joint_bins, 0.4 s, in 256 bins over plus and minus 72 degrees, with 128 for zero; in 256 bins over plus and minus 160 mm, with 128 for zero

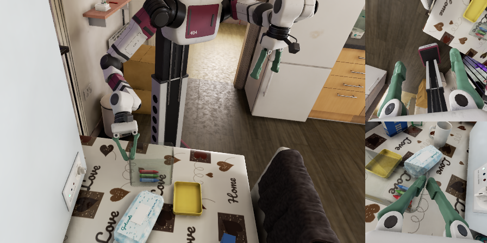R joints -18 42 98 9 -29 48, 402 -525 134, 77 -26 -58, -39 -91 -11, 2. L joints 96 -3 27 -160 115 -150, 526 -57 407, 0 0 -100, 0 -100 0, 100. Torso joints 837. Camera 942 -767 739, -60 52 -60, 60 80 9

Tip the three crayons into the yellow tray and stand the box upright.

125 136 139 128 119 138 1 128 128 129 128 128 128 255 128
